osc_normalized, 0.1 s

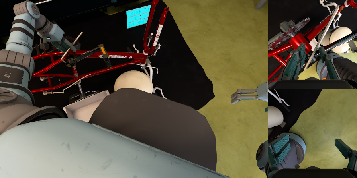R 429 -354 629, 0 0 -100, 0 -100 0, 120. L 428 504 623, 19 -17 -97, 15 -97 21, 40. Camera 78 22 1192, 40 15 -90, 35 -94 0

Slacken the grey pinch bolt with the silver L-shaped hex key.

[0.000, 0.000, 0.000, 0.000, 0.000, 0.000, -1.00, -0.023, -0.002, -0.002, 0.049, -0.046, -0.224, 1.00]
